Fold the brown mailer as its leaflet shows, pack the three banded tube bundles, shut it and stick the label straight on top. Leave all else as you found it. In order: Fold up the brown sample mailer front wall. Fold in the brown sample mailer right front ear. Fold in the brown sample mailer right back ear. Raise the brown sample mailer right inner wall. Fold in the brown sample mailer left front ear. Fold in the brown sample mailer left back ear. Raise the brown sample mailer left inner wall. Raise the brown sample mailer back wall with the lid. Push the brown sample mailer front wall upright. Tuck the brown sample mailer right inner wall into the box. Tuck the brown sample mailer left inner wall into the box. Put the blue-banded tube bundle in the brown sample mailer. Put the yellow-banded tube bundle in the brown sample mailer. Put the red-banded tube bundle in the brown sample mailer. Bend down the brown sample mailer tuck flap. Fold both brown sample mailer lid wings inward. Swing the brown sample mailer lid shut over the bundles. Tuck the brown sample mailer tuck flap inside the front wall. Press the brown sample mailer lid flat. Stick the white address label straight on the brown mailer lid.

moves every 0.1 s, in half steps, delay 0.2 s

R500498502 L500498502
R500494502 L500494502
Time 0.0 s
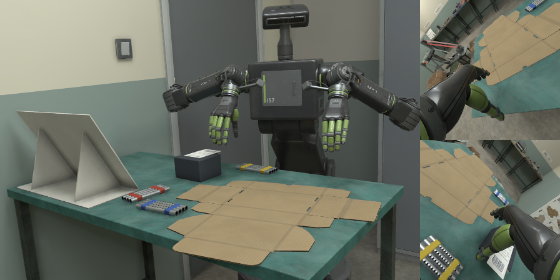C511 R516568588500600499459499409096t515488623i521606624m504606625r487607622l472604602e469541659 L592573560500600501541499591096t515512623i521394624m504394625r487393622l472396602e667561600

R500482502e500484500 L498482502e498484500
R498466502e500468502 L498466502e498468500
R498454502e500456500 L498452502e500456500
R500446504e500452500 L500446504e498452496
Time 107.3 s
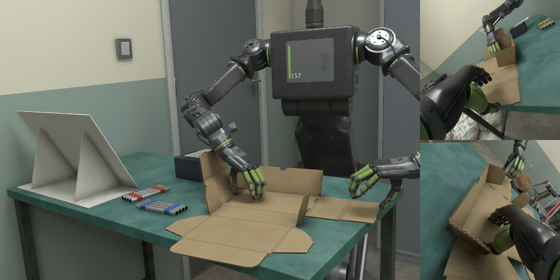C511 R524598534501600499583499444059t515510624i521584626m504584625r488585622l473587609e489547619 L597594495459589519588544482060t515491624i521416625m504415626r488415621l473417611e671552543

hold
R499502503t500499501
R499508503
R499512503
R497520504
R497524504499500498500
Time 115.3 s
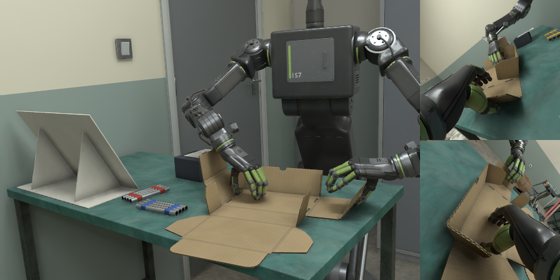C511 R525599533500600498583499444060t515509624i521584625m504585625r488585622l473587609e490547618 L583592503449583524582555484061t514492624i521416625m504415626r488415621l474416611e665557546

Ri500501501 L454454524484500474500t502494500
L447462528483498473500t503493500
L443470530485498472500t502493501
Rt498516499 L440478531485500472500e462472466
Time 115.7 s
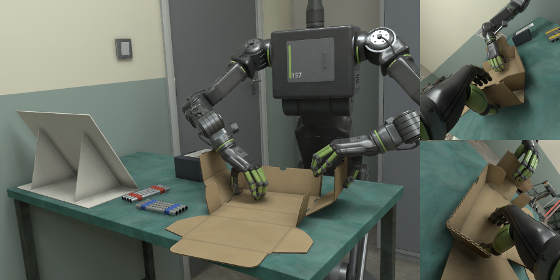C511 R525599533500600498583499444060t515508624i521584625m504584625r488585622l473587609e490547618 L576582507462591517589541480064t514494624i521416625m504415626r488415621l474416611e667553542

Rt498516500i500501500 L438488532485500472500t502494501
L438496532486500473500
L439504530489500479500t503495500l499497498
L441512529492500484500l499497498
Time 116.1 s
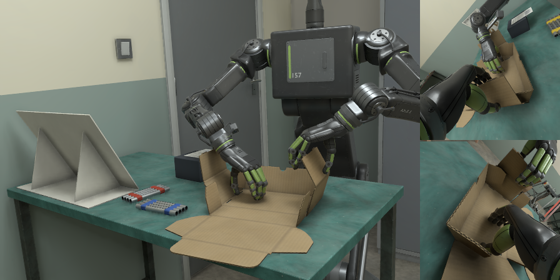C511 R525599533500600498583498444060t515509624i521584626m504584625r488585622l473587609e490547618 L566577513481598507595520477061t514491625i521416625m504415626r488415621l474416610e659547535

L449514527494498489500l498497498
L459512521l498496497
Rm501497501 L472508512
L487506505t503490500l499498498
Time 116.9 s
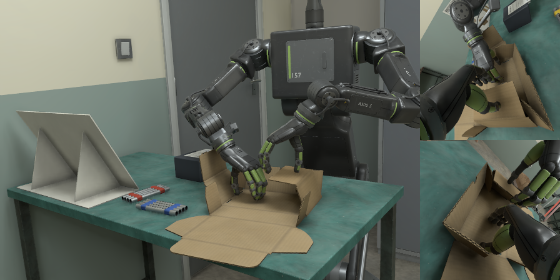C511 R525599533500600498583499444060t515510624i521585626m504584625r488585622l473587609e490547618 L549579522498600498597501477058t516489625i521416625m504415626r488415621l472411608e643546533

L511498492
L531488482502500504500t500499500
L549482472t499501500
Rt498514500 L564478462503500505500t499503501
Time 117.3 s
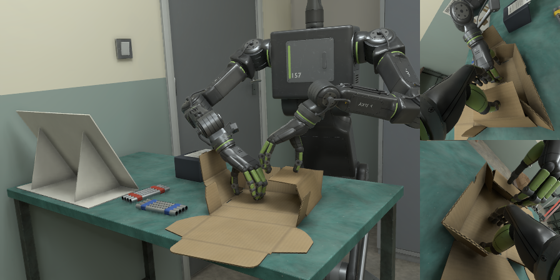C511 R525599533500600498583499444060t516510624i521585626m505584625r488585622l473587609e490547618 L550579521498600498597502477056t517486624i521416625m504415626r488415621l473413609e644546533

Rm499497501 L573476458504500507500t499504501
Rt498513500 L574474457505500509500t499504501
Ri500499499 L569468460506500508500
L560458464505500506500
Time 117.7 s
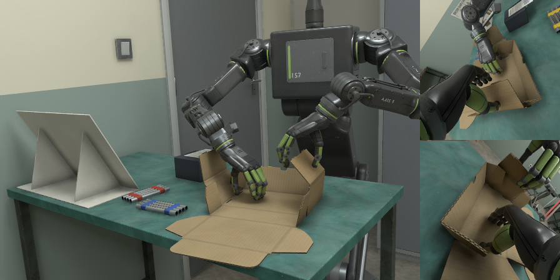C511 R525598533500600498583499444059t515510625i521585626m504584625r488585622l473587609e490547618 L562574514494600499597506477058t516488624i521416625m504415626r488415621l473413609e655544532

L548452471503500505500
Rm500499500 L533456481
Rt499513499i500501501 L520464487
L511472492
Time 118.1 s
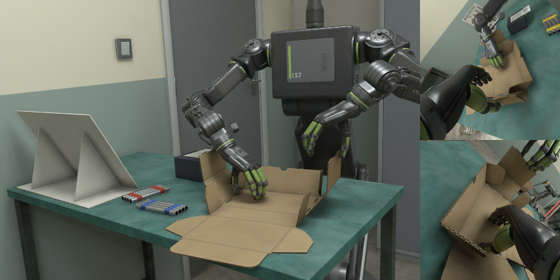C511 R525598533500600498583499444059t515509625i521584625m504583625r488585622l473587609e490547618 L576565507488599503597512477060t515491625i521416625m504415626r488415621l473413609e666540533

L505480493
Rm500499501
Rm500500501 L499500498
hold
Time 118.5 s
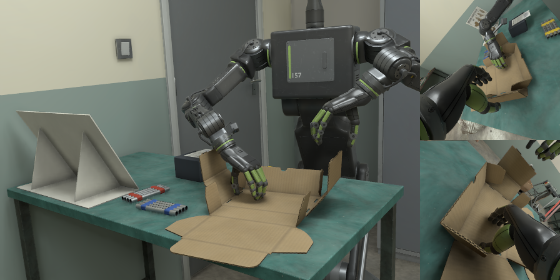C511 R525599533500600498583499444060t515509625i521585625m504584625r488585622l473587609e490547618 L580559505488599503597513477060t515491625i521416625m504415626r488415621l473413609e668537532

Ri500499500
R500520509t499500501i500512500m500513501r500512500l500509497 L492506489497504499500t500490500i500505501m500505500r500505500l500510500
R498498513t500487500i500522498m500525500r500519500l499516494 L481518472493508499500
R506476503501502497500t501483499i500523497m500528499l499515494 L472530456489512501500t500496500i500505500m500505500r500505500l500503500
R521456489503510501500t502485499i500508499m500521497r500509499 L468538447485518501500t500497500i500505500m500505500r500505500l500501500
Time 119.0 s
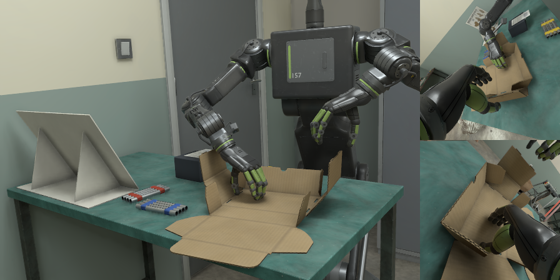C511 R525599533500600498583499444060t515510625i521585626m504584625r488585622l473587609e490547618 L580559505488599502596513477060t515490625i521416625m504416626r488415621l473414609e667537532

R537454481504516503500t500489498i500501500m500503499r500505500l500503498 L463540447483522502500t500501500i500502500m500502500r500505500
R542470481504520503500t500492499m500495501r500503500 L456542451483524502500t500491498i500504499m500502499
R533496485504518503500t499494499 L446540452483524502500t500499500i500502500m500501500
R515524494 L437534456483524498500t500492498i500506499m500503499
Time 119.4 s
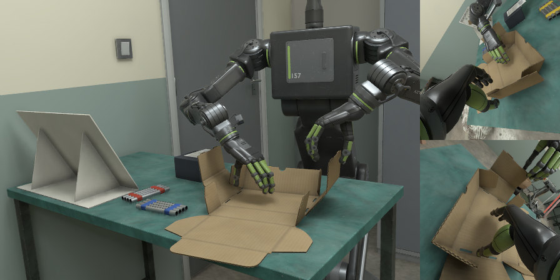C511 R529592531499600501579501439096t516493624i521606624m504613624r487605622l472604603e490545616 L572568492487599494592510463044t515482625i521423626m504423626r488423621l473422610e655538529

R503538501 L437528465486520494500t500503500i500501500m500502500
R499532503m500499500 L450524478490514494500
R501520502 L469522489493510495500
R504508503500502500500 L488522495
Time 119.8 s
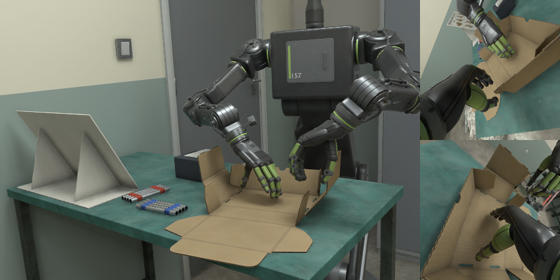C511 R533595529498600503574503433096t515487623i521606624m504607626r487607622l473602604e492547614 L559576482486598486584504446035t515477624i521428625m504425625r488425621l473422610e634533527

L497516499497502499500
L501508502
hold
hold
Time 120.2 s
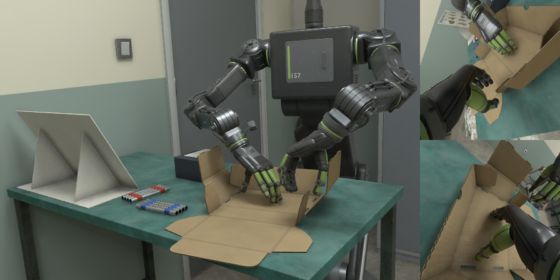C511 R533598529499600502573502432096t515487623i521606624m504606625r487607622l473602604e493548614 L555581480488598484581500442040t515481624i521426625m504425625r488425621l473422610e625530528

hold
hold
Rm501501500 L505498504
L505496506
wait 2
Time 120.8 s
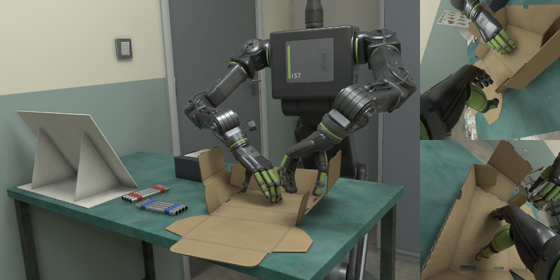C511 R533598529499600502573502432096t515487623i521606624m504606625r487607622l473602604e493548614 L555581480488598484581500442040t515481624i521426625m504425625r488425621l473422610e625531528

hold
R499504503
R501508502
R502514504
R502520504
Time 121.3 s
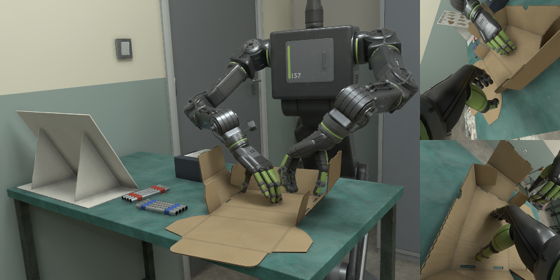C511 R533598529499600502573502432096t515487623i521606624m505607625r487607622l473602604e493548614 L555581480488598484581500442040t515481624i521426625m504425625r488425621l473422610e626531528

R500524504
R500528504m499501501
R497530504m499502501
R496532502
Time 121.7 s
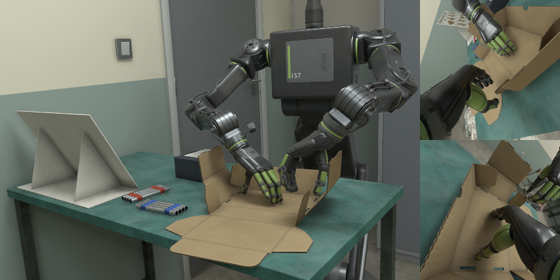C511 R533599528500600499573499432096t515487623i521606624m505605624r487607622l473602604e493549615 L555581481488598483581500442040t515481624i521426625m504425625r488425621l473422610e626531528

R496532502m498503502
hold
Rt499502501m496504503
Rm496504503
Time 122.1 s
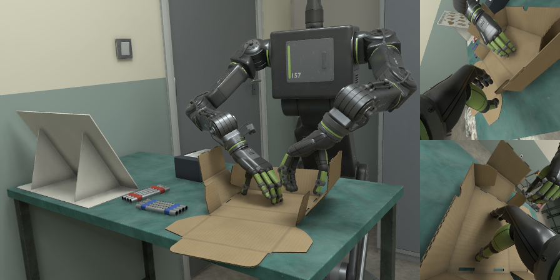C511 R533599528501600498573497432096t516486623i521606624m506605624r487607622l473602604e494549615 L555581481488598483581500442040t515481624i521426625m504425625r488425621l473422610e625531528

Li500501500r500501500l499499500
R497534508t498503501m496501503 L502506499t500496500i500504500m500504500r500505500l499503500
Rt498503501m497499503 L502518499
R497536508m498497503 L502530499t500496500i500504500m499504500r500505500l500504500
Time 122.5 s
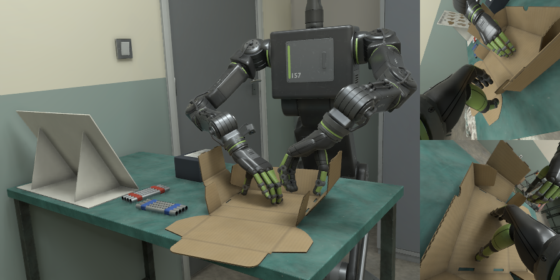C511 R533599528502600498573497432096t516486623i521606624m504610625r487607622l473602604e494550615 L555581481488598483581500442040t515481624i521427625m504426625r488425621l473422610e625531528

Rt498504501m498495503 L500534500498500501500t500497500i500504500m499504500r500505500l500504500
L500532500t500497500i500504500m500504500r500505500l500504500
Rm499493502 L500528500t500497500i500504500m500505500r500505500l500505500
Rt497505501 L497518499t500497500i500504500m500505500r500505500l500505500
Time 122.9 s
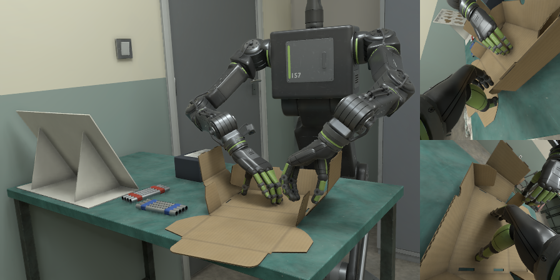C511 R533599528502600497573497432096t516486622i521606624m503611625r487607622l473602604e494550615 L555587481488598483581500442029t515476624i521432625m504431625r488432621l472427610e625533529

Rm499492503 L494506501t500497500i500504500m500505500r500505500l500506500
R497536508t497506502m499491503 L494500501t500496500i500504500m500505500r500505500l500506500
Rt497507502m500490503 L494498501t500501500i500505500m500505500r500505500l500506500
Rm500489504 L494500501i500505500m500505500r500505500l500506500
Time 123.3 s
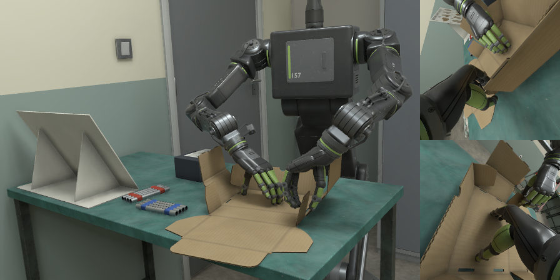C511 R533599527502600497573497432096t516485622i521606624m503611624r487607622l472602603e494550615 L554591482488598483581500442020t516473624i521437625m504437625r488439621l472434610e623534530

Rt497508502m500489504 L494500501i500505500m500505500r500505500l500506500
R496538509m500488504 L495500503i500505500m500505500r500505500l500506500
R496538509513498507500t497508502 L495500503i500505500m500505500r500505500l500506500
Rt497509502m500487504 L496502502i500505500m500505500
